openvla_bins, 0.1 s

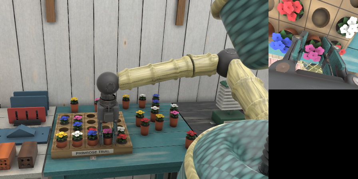R -108 190 1035, -5 93 37, 98 -2 18, 37. Base. Camera 1475, 5 -93 -37

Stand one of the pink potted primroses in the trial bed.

128 130 129 128 128 128 80 128 128 128
